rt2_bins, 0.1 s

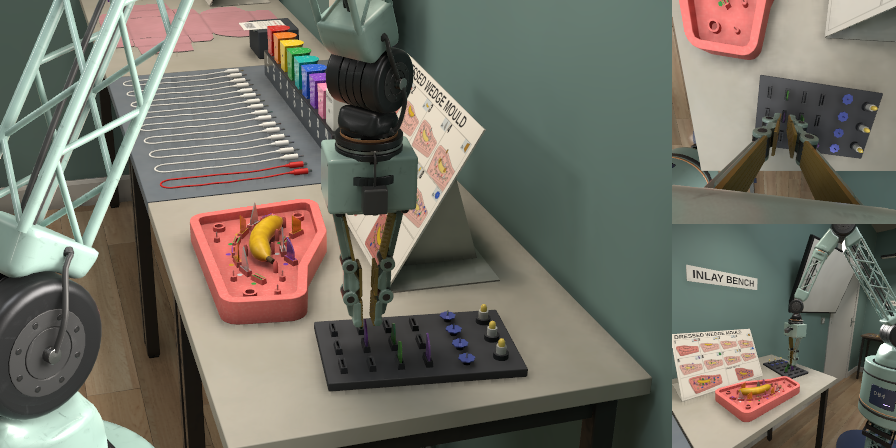R 355 -472 881, 0 0 -100, -14 -99 0, 14. Base. Camera -959 -50 1653, 87 -25 -42, -28 -96 0

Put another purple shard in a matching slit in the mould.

0 128 128 123 128 128 128 235 128 128 128
